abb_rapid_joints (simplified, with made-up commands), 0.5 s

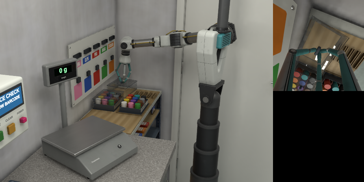R joints 74 23 -80 49 75 -77 -162, 768 -254 97, 10 3 -99, -99 -13 -10, 6, tips 0 -14 198, 5 6 196, -4 6 196. Torso joints 504. Base. Camera -602 1605 878, 52 -78 -35, -83 -56 0
MoveAbsJ [74.1,22.9,-80.0,48.9,75.3,-77.2,-161.8], v10, fine, tool0;
g_MoveTo 6.2;
Set_thumb [0.0,-14.0,197.5];
Set_index [5.0,5.6,196.0];
Set_middle [-4.0,5.8,196.1];
Set_torso [504.4];
Set_base [0.0,0.0,0.0];

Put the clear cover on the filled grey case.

MoveAbsJ [77.8,32.7,-79.3,71.9,77.4,-85.7,-152.8], v200, fine, tool0;
g_MoveTo 3.9;
Set_thumb [0.0,2.2,192.0];
Set_index [-9.6,-5.5,188.9];
Set_middle [10.4,-5.5,189.2];
Set_base [0.1,0.1,0.0];
